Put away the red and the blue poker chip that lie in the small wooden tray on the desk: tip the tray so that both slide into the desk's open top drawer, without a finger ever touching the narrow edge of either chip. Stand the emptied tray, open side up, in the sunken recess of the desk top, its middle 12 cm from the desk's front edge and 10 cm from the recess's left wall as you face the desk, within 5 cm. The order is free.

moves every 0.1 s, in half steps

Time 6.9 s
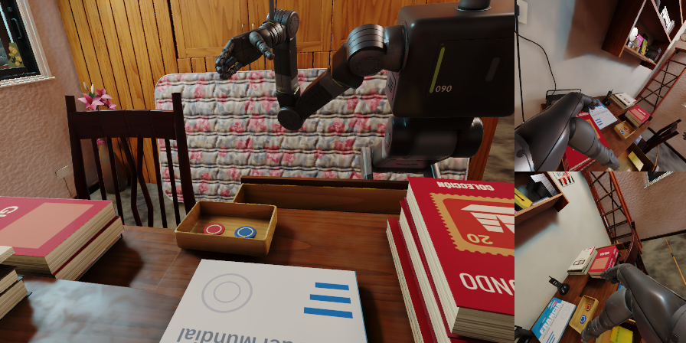C524 R496514427501540409401511504096t515488623i521606624m504606625r487607622l472604602e533563502 L614486348421549537549512586096t515512623i521394624m504394625r487393622l472396602e711530353

R501498501 L503498500
hold
Ri501500500r500489501l500498501
R503498500i502500500m501500500r500458494l502476507
Ri502500500m502500500r502437467l506446496
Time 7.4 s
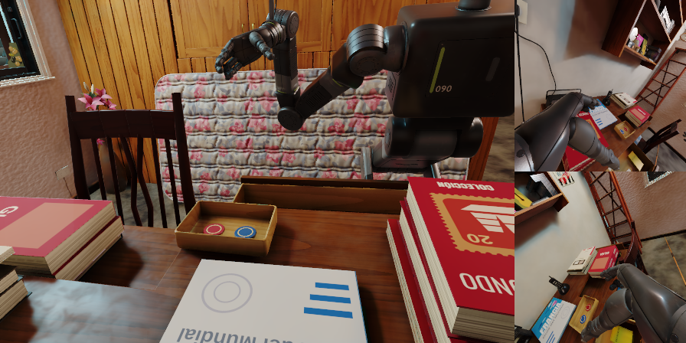C524 R496514427501540409401512504096t515488623i523605624m505606625r487575619l473588608e533563502 L614486348421549538549512586096t515512623i521394624m504394625r487393622l472396602e711530353

Rm502500500r503451448l507440468
Rl505463455
Rl501490466
hold
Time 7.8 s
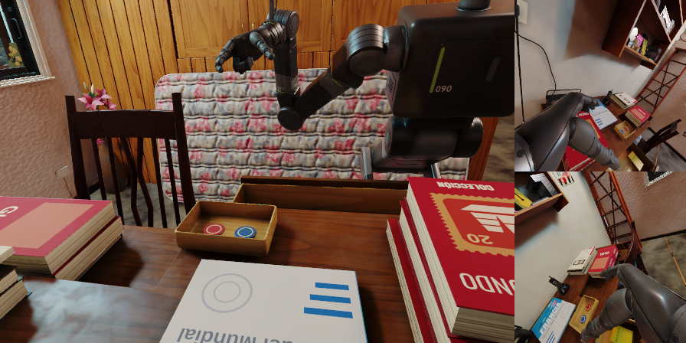C524 R496514427501540409401512504096t515488623i523606624m506606625r490540571l478538564e533563502 L614486348421549538549512586096t515512623i521394624m504394625r487393622l472396602e711530353

Ri500498501r500501495l500501494
R497502497500496503500t500506501i500491501m500494500
R491508489503492506500t500511501i500486501m500488500
R481522476506486511500t500512501i501488500m500488500r500500499
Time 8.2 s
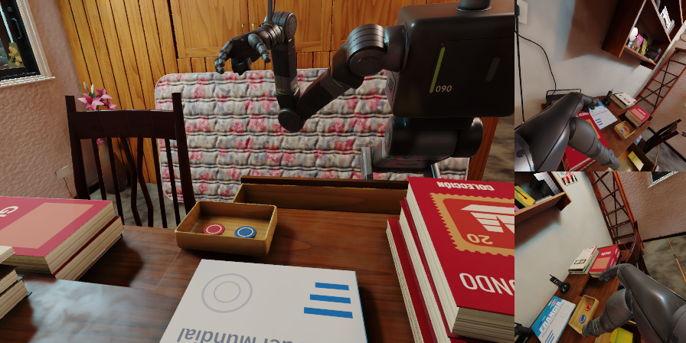C524 R494515426504542409400509500084t515496624i523593626m506597625r490541566l479539560e533564502 L614486348421549538549512586096t515512623i521394624m504394625r487393622l472396602e711530353

R474536464509478517500t500513500i501490500m500488500
R471552452510474524500t500512500i500489500m500488500
R471560444512472528500t500513500i500489500m500488500
R479564438512474531500t500512500i500489500m500488500
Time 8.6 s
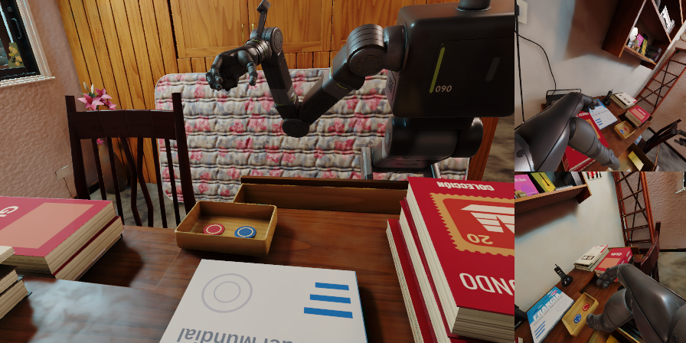C524 R489526416512549414402494483054t515512624i524580626m506582625r490540566l479539560e535568498 L614486348421549538549512586096t515512623i521394624m504394625r487393622l472396602e711530353

R489566434513476535500t500511500i500488500m500488500
R501566434512478537500t500510500i500489500m500488500
R509562431513480538500t500509500i500494500m500495500
R516556429513484538500t500503500i500496500m500495500
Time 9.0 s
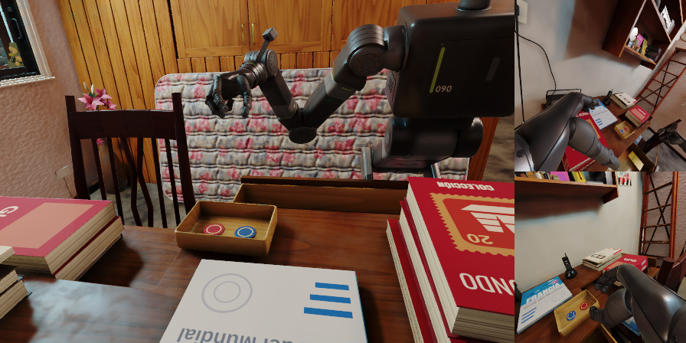C524 R489539403512559420409474468030t515524624i524568626m506570625r490540566l479539560e538573495 L614486347421549538549512586096t515512623i521394624m504394625r487393622l472396602e711530353

R520548425515486539500t500503500
R522542421515486539500t500503499i500497499m500497499
R519536418517486539500t501515497i499493498m500493498r500500498l500501498
R513532415520486537500t500502500i500499500m500499500r499500500l501500500
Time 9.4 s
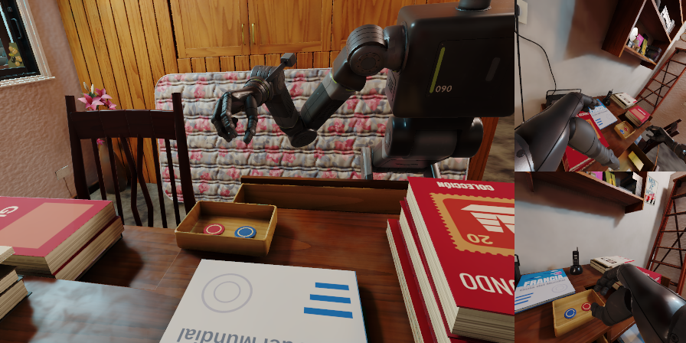C524 R492548388502569428422457456016t516532623i523562624m506564624r490540565l478539559e536575491 L614486347421549538549512586096t515512623i521394624m504394625r487393622l472396602e711530353

R506528414523486534500t501507498i499497499m500496499r500500499l500500499
R500522411524486532500t499494501i500504501m500503501r500500501l500500501
R499518409526488531500
R499514412527488529500
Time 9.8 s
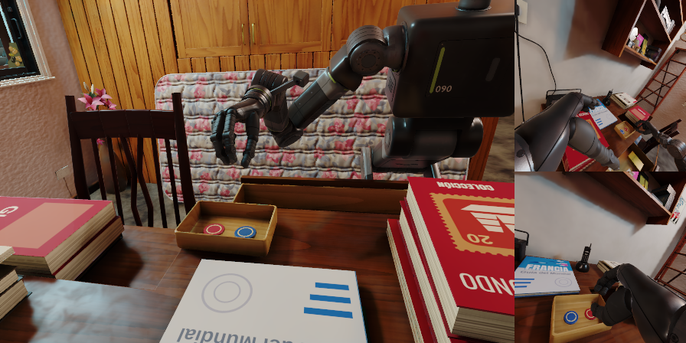C524 R491553371493580441436450441023t515528624i523566625m506566625r490540566l478539559e523571481 L614486347421549538549512587096t515512623i521394624m504394625r487393622l472396602e711530353

R499512415530488529500
R499508426531488528500 L503498503
R502506435530490527500
R504506445531490525500
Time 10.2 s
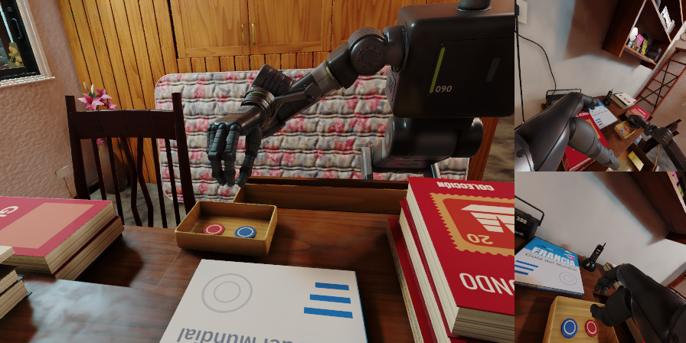C524 R491556357481588457450454427024t515527624i523566625m506567625r490540566l478539560e507560469 L614486347421549538549512586096t515512623i521394624m504394625r487393622l472396602e711530353

R505508452533490526500
R504510465534490525500
R504514473534490525500
R501518482534492522500
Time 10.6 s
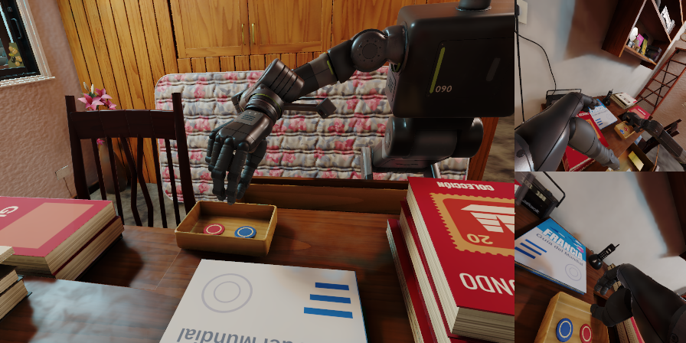C524 R490559351468592477462465414024t515527624i523566625m506567625r490540566l478539560e498546459 L614486347421549538549512586096t515512623i521394624m504394625r487393622l472396602e711530353

R501518484536492521500
R501518487537492519500
R503516486537490519500
R503512486537490519500
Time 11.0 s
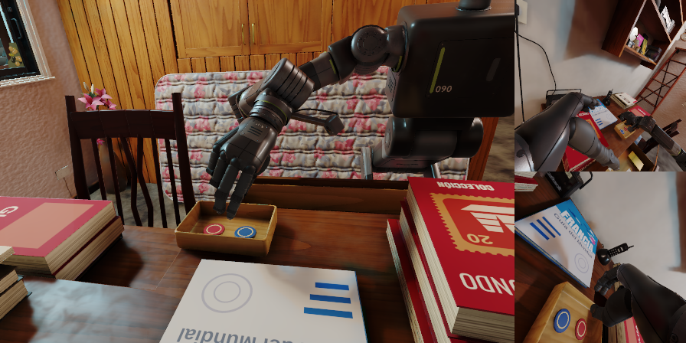C524 R490563349457590497470483406024t515527624i523566625m506567625r490540566l478539560e496544448 L614486347421549538549512586096t515512623i521394624m504394625r487393622l472396602e711530353

R504506484536488518500
R506502489531490514500
R506498491521492510500
R504498496513496507500
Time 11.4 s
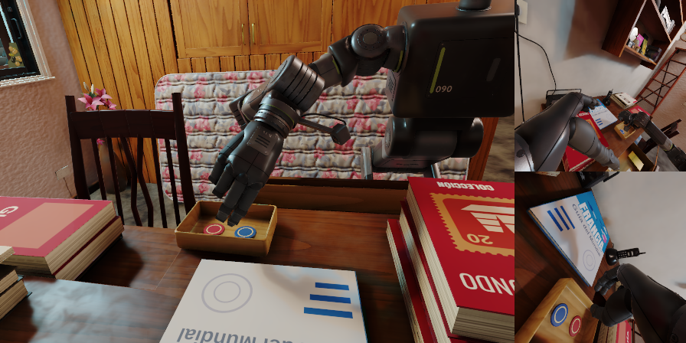C524 R490564347449585511477499403024t515527624i523566625m506567625r490540566l478539560e498545438 L614486347421549538549512586096t515512623i521394624m504394625r487393622l472396602e711530353

hold
hold
R501496501
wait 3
R503496503
R503494503
hold
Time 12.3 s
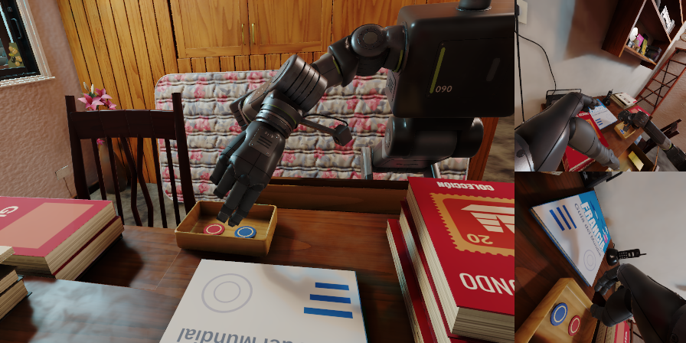C524 R490564347448585512477500403024t515527624i523566625m506567625r490540566l478539560e498545436 L614486347421549538549512586096t515512623i521394624m504394625r487393622l472396602e711530353

hold
hold
R493518496
R486540492
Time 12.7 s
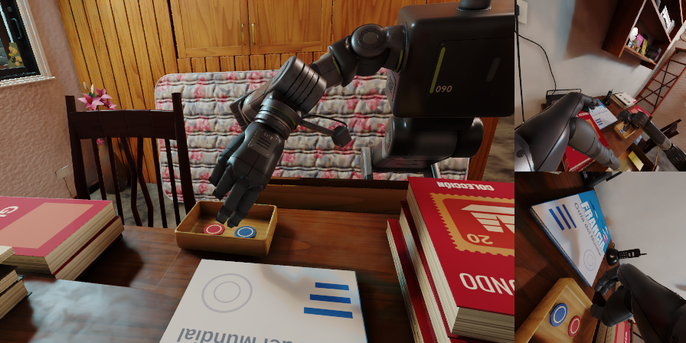C524 R489566346448585512477500403024t515527624i523566625m506567625r490540566l478539560e498546437 L614486348421549538549512586096t515512623i521394624m504394625r487393622l472396602e711530353

R481560490
R482562493
R486552497
R493536499
